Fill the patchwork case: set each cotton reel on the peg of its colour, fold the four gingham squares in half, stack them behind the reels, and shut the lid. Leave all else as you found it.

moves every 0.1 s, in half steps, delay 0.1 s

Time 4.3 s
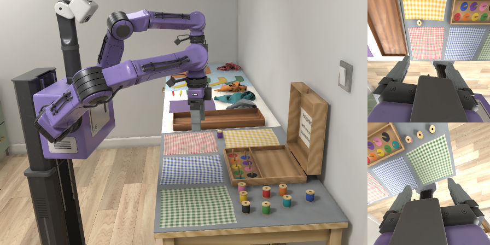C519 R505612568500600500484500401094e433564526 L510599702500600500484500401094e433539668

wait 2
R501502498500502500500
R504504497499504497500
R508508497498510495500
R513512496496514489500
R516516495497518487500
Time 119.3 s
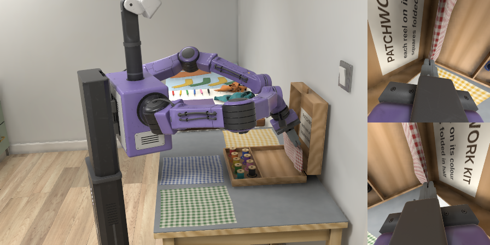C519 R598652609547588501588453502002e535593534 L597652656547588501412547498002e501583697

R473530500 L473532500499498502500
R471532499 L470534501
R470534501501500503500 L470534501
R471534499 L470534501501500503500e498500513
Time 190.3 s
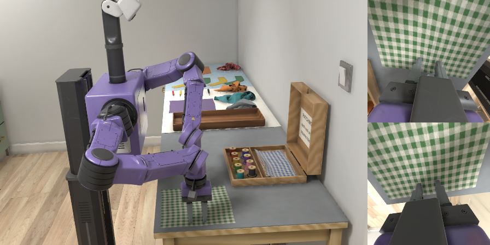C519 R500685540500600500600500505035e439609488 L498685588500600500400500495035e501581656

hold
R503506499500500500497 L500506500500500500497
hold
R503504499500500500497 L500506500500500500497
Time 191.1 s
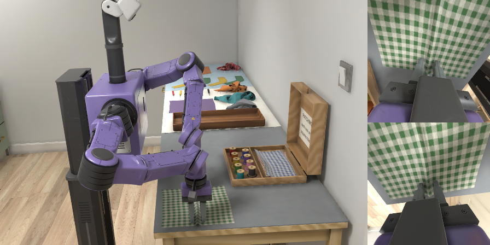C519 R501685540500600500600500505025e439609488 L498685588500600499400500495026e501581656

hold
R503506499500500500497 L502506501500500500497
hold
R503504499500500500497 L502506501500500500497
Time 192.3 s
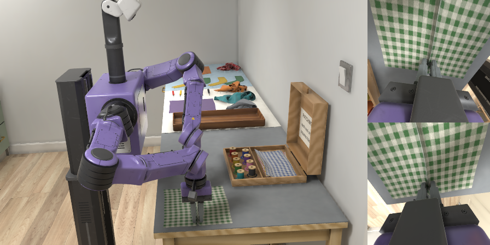C519 R500685540500600500600500505012e439609488 L498685588500600499400500494013e501581656

hold
R503506499500500500497 L502506501500500500497
hold
L500506500502500501497
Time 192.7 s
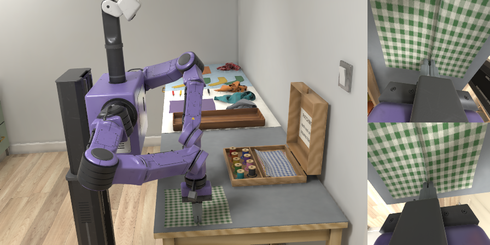C519 R501685540500600500600500505002e439609488 L498685588500600499400500495005e501581656

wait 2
L500508500
R501504498
L500506500500500500508
R501506498
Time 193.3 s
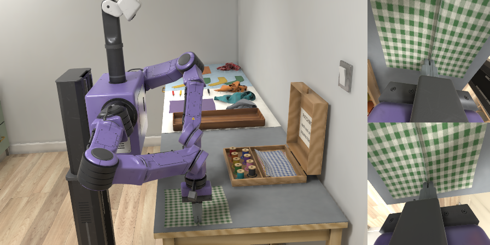C519 R501685540500600500600500505002e439609488 L498685588500600500400500495002e501581656

hold
hold
hold
hold
L500508500
hold
L500506500
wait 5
L500508500
hold
hold
R501504498499500502497 L500508500499500502504
hold
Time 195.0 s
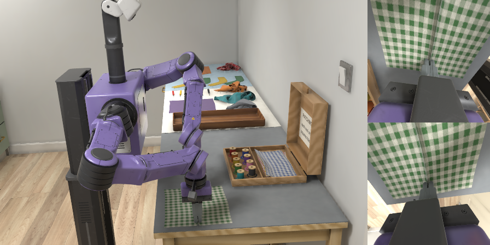C519 R501685540500600500600500505002e439609488 L498685588500600500400500495002e501581656

hold
R501504498500500500504
hold
hold
hold
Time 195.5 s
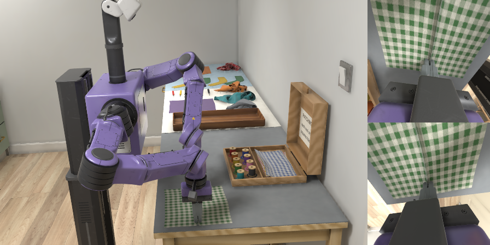C519 R501685540500600500600500505002e439609488 L498685588500600499400500495002e501581656

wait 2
R503500499 L500502500
R503494499 L500496500e505506507
R503482499 L503486499e509508513
R504470500 L504472500e509504518
R504456502 L506456501501502498500e505492521
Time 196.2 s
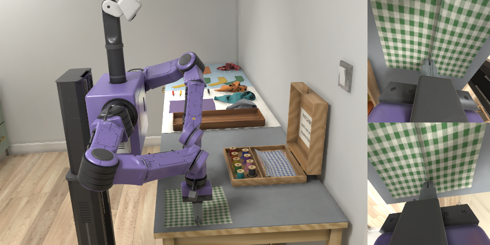C519 R501684540500600500600500505002e438609488 L499684587499600499400499495002e502582658

R506446501 L506446501
R508436502 L508436502
R513430502 L513430502
R516428504498500499500 L514428503
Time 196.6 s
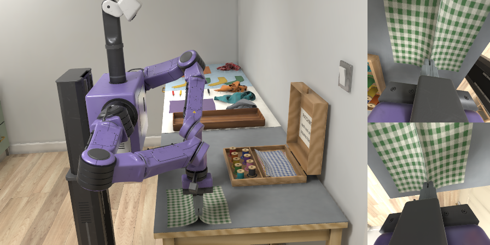C519 R502677540500600500600500505002e438609488 L499677588500600500400500496002e502580660

R520426505 L519426503501500498500
R521426506499500497500 L522426505e494470521
R524428505 L526426506502500496500e494472521
R526428506500500496500 L528428507
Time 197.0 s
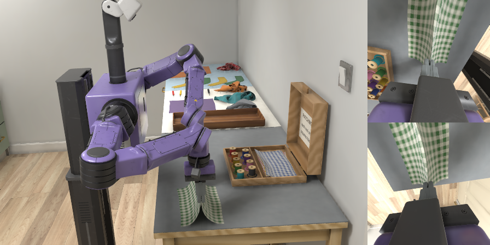C519 R505664541501600500600499505002e440607488 L502665588501600500400501496002e500573664

R528428507 L528428507502500496500
R529428508500500496500 L529428508500500496500
R529428508 L528428507
R528430507500502496500 L528430507500502496500
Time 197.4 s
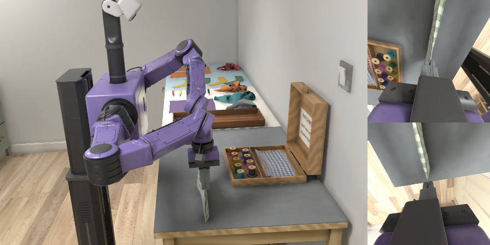C519 R509653542503600500600497505002e445605488 L507653589503600500400503496002e499568668

R526434506 L527434505
R521446506 L522444505
R515458505501500498500 L518458505501500498500
R510474503
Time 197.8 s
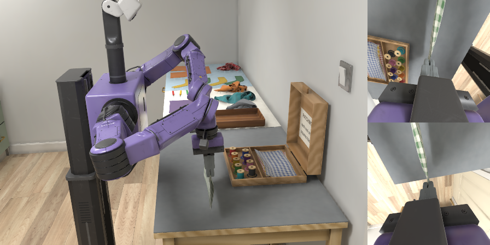C519 R513644543504600499600496504002e448602488 L510644590505600500400505496002e497565669

L506488501
hold
hold
hold
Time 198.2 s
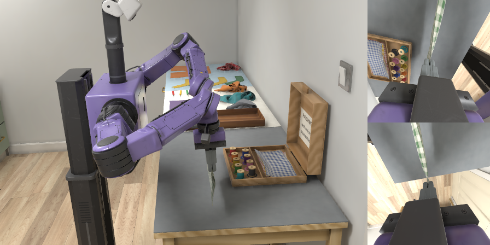C519 R514641543505600500600495504002e449601488 L512641590505600501400505496002e497564670

hold
hold
hold
R502500505 L502500505
R506500510501500498500 L506498510
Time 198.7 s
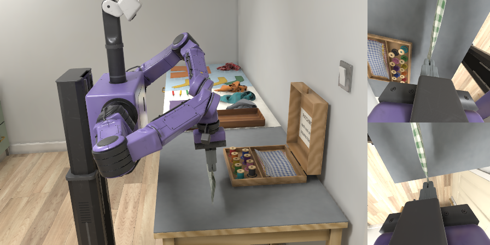C519 R514641543505600500600495504002e449601488 L512641590505600501400505496002e496564670

R513498518499500497500 L515498519499500497500
R521498526500500496500 L522496527
R529496537500500496500 L530496538500500496500
R535496547501500494500 L537494547501500494500
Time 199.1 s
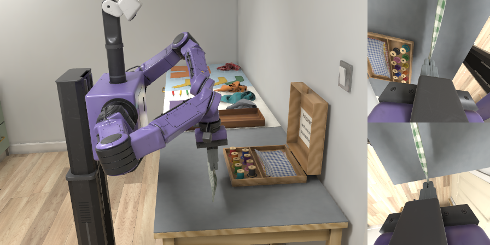C519 R516641546506600500600494504002e452600489 L514641593506600500400506496002e497564672

R543494557501500494500 L543494557501500494500
R550494565500500491500 L550492565500500491500
R555492573500500491500 L555492573500500491500
R559492579501500489500 L559492579500500491500e502502568
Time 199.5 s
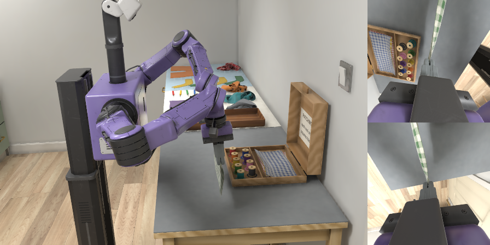C519 R524640555510600500599490504002e463594493 L522640603510599500401510496002e497562681

R561492580503500490500 L561492580500500491500
R561492580503500490500e579476547 L562492581500500491500
R562492581503500490500e578478550 L563494579502500492500
R563494579501500489500e576482554 L563494579502500492500
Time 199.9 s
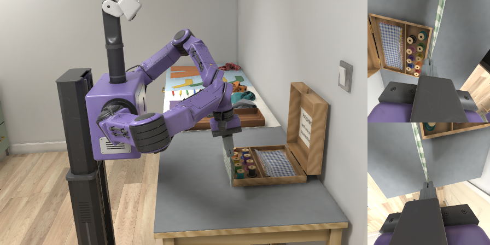C519 R533639568514599500599486504002e476589500 L531639615515599500401515496002e497563692

R566494578501500489500e571482556 L566496578501500489500
R567496576500500487500e567486558 L569496577502500487500
R570496575500500487500 L570498574500500487500
R570498574501500485500 L571498572500500487500
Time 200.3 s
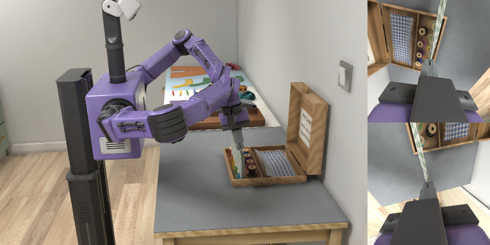C519 R542638578519598500598481504002e484587506 L540638625519598500402519497002e496564699

R573498573503500486500 L573500573500500487500
R574500571503502486500 L574500571500500487500e497522546
R574500571501500485500 L573500573502500487500e498524544
R574498571501500485500 L573500573502500487500
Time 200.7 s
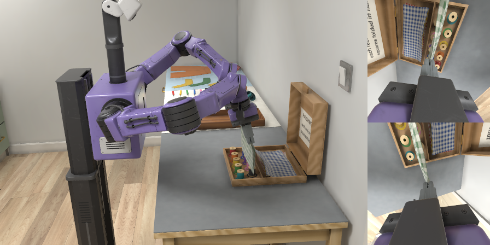C519 R554638590526596501596474503002e495585519 L553638638527596500404527497002e495568708

R574498571501500485500e547508571 L573498573502500487500
R574500571500500487500 L574500571500502487500
R576502567501500485500 L576502567501502485500
R580504563501500485500 L581506561501500485500
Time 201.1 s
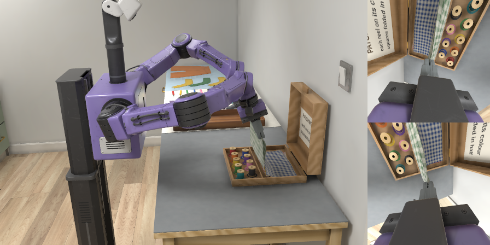C519 R564638600532595500595468503002e500586527 L562638647532595501405532497002e495570712

R585512549501500485500 L587512550501500485500e511530510
R589518536501500485500 L589518536501500485500e519536498
R591526519501500485500 L589526523500500487500
R589528509501500485500 L587530510500500487500
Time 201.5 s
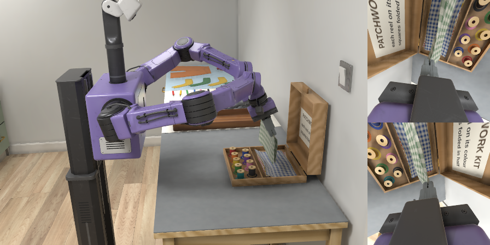C519 R578641608540592501592460503002e507589540 L577640656540592501408540497002e497576714

R581532503e515534537 L579532504501500489500
R572532498501500489500e516534535 L570532499501500489500
R562532497e513536531 L559530498500500491500
R551530497499500493500 L550530498499500493500
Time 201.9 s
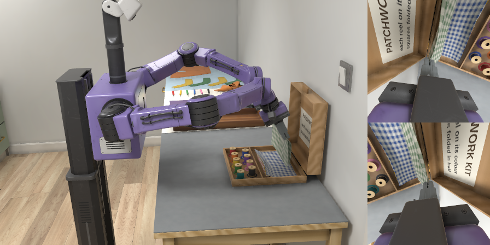C519 R590646609544590501590456503002e509594546 L589645656544590501410544497002e501581709

R541526498 L540526500
R532522498500500496500 L534522499500500496500
R525514499 L524516501
R519510498 L516510499
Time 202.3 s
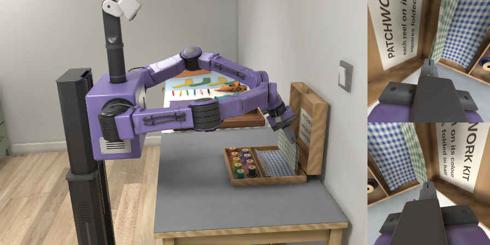C519 R595649609546589501589454503002e510596549 L594649656546589501411546497002e503584706

R512506499 L509506500
R504502500501500498500
hold
hold
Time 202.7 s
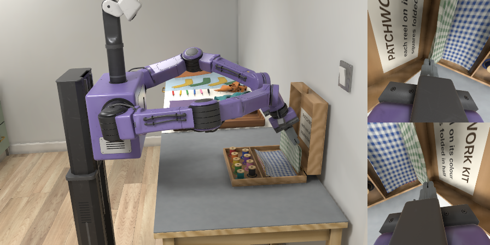C519 R597650609547588501588453503002e510597551 L596650656547588501412547497002e504585705

hold
hold
R500500500
hold
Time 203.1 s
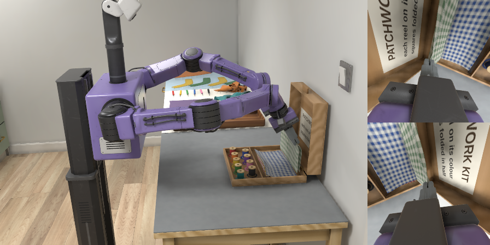C519 R597650609547588502588453503002e510597550 L596650656547588501412547498002e504585705

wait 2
R500502500 L500502500
R498506499 L498506499
R496512498 L498512499
R495520497500502500500 L496518498
R492526498 L492524498
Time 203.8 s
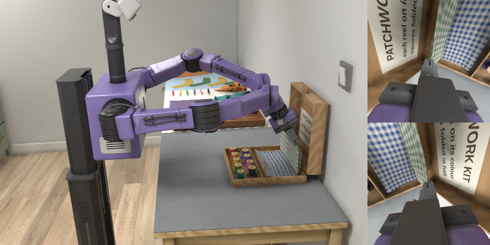C519 R597651609547588501588453503002e510598550 L596651656547588501412547498002e504585705

R488532501 L487530498
R482534500499500502500 L480534499e497510514
R476534499 L475534501
R470532498 L470534501
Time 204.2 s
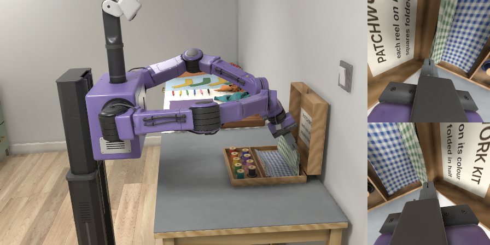C519 R595656609547588501588453502002e510599549 L593656656547588501412547498002e504586706

R467532499499500502500e496510478 L469532500499500502500
R467530499e496512478 L467532499
R466532501 L467530499
R467530499501500503500 L467530499499500502500
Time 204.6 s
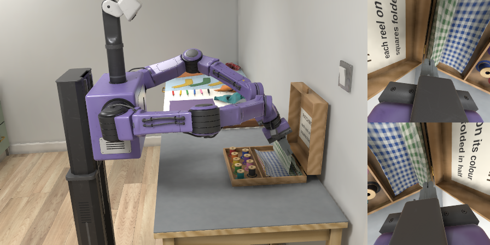C519 R590661608546589501589454503002e510600546 L589661656546589501411546498002e504587708

R466530501 L467530499
R467530499 L465530498501500503500
R467530499499500502500 L467530499501500503500
R467530499 L467530499
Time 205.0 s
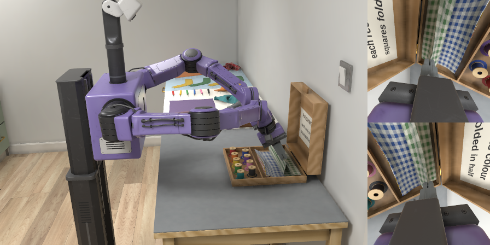C519 R585665608545589501589455502002e509601543 L584665656546589501411546497002e503587710

R466530501499500502500 L466532501
R467530499501500503500 L466530501499500502500
R467530499501500503500e496512485 L466530501e498510513
R464530500e496514485 L466530501501500503500
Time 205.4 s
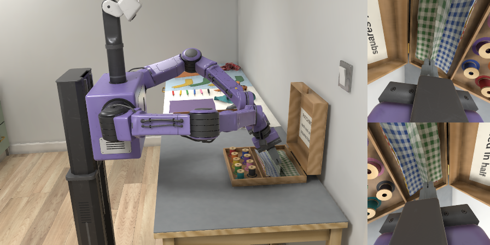C519 R580671608544590501590456502002e509602541 L578671656545589501411545497002e502587712

R464530500498500504500 L464530500
R466528501 L466528501501500503500
R467526499 L467526499
R470522498501500503500 L470522498499500502500
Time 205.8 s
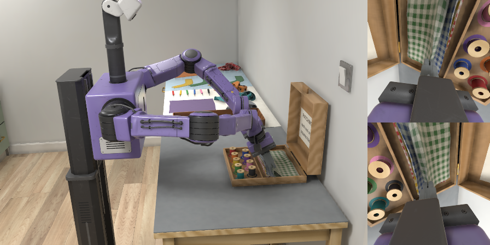C519 R575675608543590500590457503002e508603539 L574675656544590501410544498002e502588713

R474520498 L474518498499500502500
R480514499 L480514499
R487510500 L487510500
R493506501
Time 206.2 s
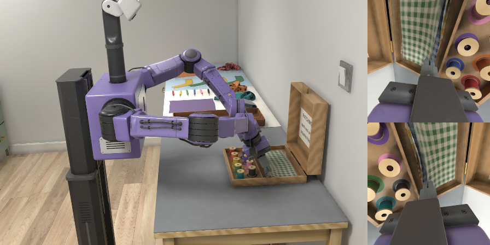C519 R571678608542591501590458503002e508604538 L570677656543590501410543497002e502588714

L496504500
hold
hold
hold
R500500500500500500512 L500498500500500500512
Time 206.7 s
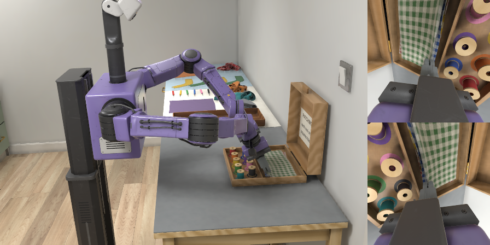C519 R570678608542591501591458502002e508604538 L569678656543590501410543497002e502588714

hold
hold
L500500500
hold
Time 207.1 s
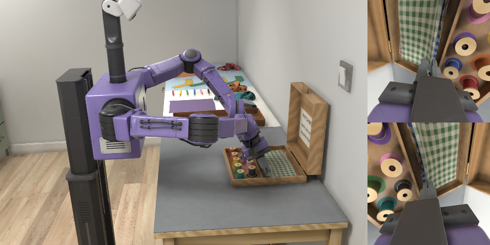C519 R570678608542591501591458502002e508604538 L569678656543590501410543497014e502588714

hold
hold
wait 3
R496496500 L497496501
R493494501 L494494499
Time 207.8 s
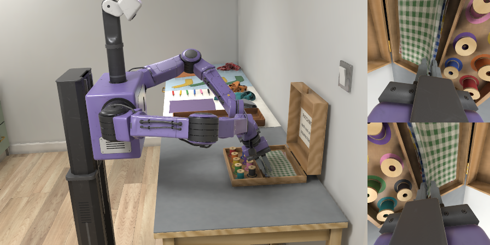C519 R570678608542591501591458502014e508604538 L569678656543590501410543497014e502588714

R488488501 L488488501501500503500
R484482501 L484482501
R482472500e496490489 L481472502
R479466501 L479466501e487486518
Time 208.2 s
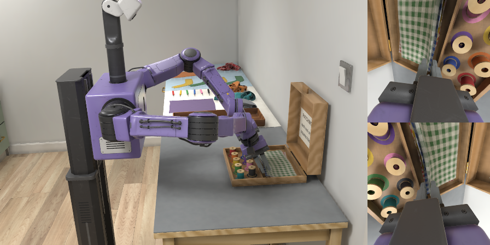C519 R569676608542591501591458502014e507603537 L568676656542591501409542497014e501587714

R480460499501500503500 L479460501499500502500e485482517
R482458500499500506500 L484458501499500506500e487484513
R487454498499500511500 L488454501499500511500e487478507
R491454500500500513500 L491456500500500513500e492482503
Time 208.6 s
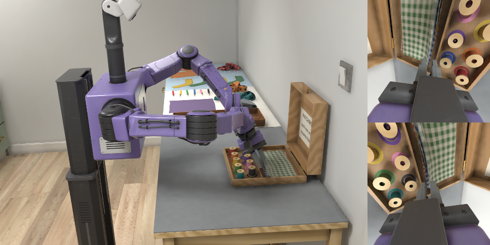C519 R566670608540592501592460502014e507600535 L564670656540592501408540497014e499583717

R495462502500500513500 L494462499500500513500
R497470501 L496470498
R497482501499500506500
hold
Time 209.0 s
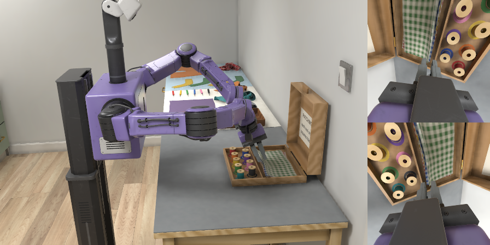C519 R565664608535594501594465503014e506597535 L564664656535594501406535497014e498581717

hold
hold
hold
R503500504501500503486 L502500501501500503486
R505502507 L504500500500502504500
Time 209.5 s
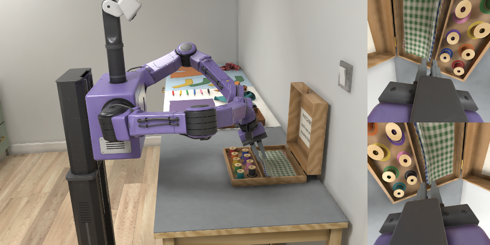C519 R565664608534594501594466503011e507597535 L564664656534594501406534497011e498581717

R510504512501500507500 L511502501500502509500
R514506516500500509500 L515504501499502511500
R519506525500500513500 L521508502500500513500
R525508530501502516500 L526508502501500516500
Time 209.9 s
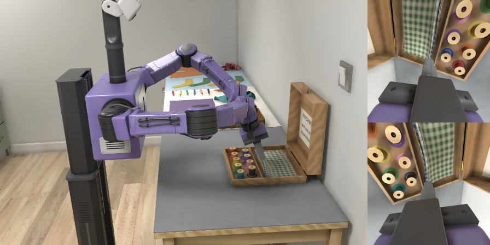C519 R566664610532595501595468502000e507598538 L565664656531595501405531498000e499582716

R528508534500502518500 L529510501500500518500
R528508534499502520500 L529508501499502520500
R528510534499500520500 L529510501499502520500
R528512534499500520500 L529512501499502520500
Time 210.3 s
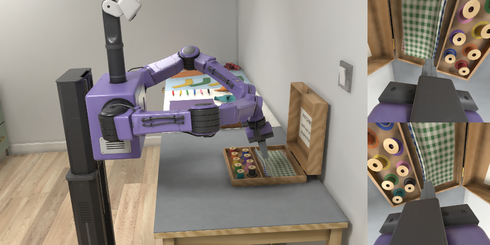C519 R570666614523597500597477502000e510599546 L569666656522597501403522498000e501585712

R529516532501500521500 L527518500499502520500
R528520530501500521500 L527522500500500522500
R527526527501500521500 L525526499500500522500
R523530525501500521500 L524530501500500522500
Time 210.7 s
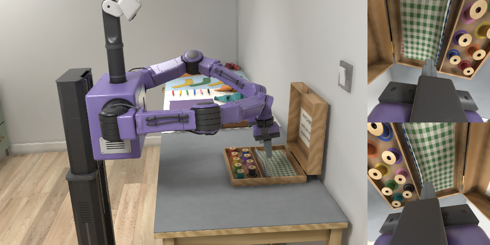C519 R574668619512599500599488502000e511602558 L573668656511599500401511499000e505589707

R512536520500500518500 L515534501500500518500
R501538516 L504536502
R487538509499500506500 L488536501499500506500
R476532504 L476532499
